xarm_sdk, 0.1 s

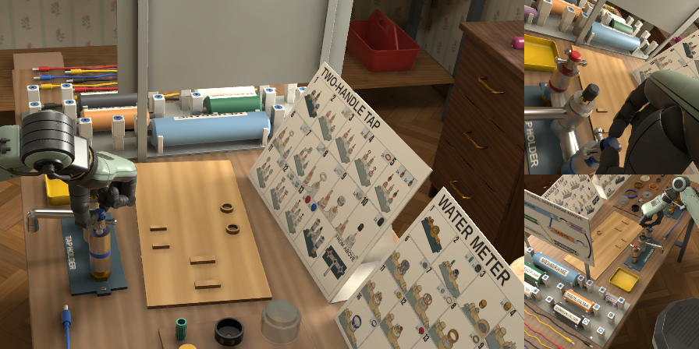R 479 67 137, 3 5 -100, 52 85 5, 5, tips 23 37 128, 25 71 130, 8 53 80, -14 50 71. Base. Camera 620 -978 929, 10 83 -55, 99 -6 9
arm.set_servo_cartesian([478.5, 67.3, 137.4, 177.0, 0.0, 148.7])
arm.set_gripper_position(40)
arm.move_thumb(22.7, 37.5, 128.1)
arm.move_index(24.7, 71.0, 130.5)
arm.move_middle(8.3, 53.1, 79.9)
arm.move_ring(-13.5, 50.1, 70.8)
base.move(0.0, 0.0, 0.0)

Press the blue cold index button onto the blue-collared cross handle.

arm.set_servo_cartesian([478.6, 67.3, 142.4, 177.0, 0.0, 148.7])
arm.set_gripper_position(0)
arm.move_thumb(23.0, 40.3, 127.2)
arm.move_index(25.1, 68.4, 129.4)
arm.move_middle(8.3, 53.1, 79.8)
arm.move_ring(-13.5, 50.1, 70.7)
base.move(0.1, 0.0, 0.0)
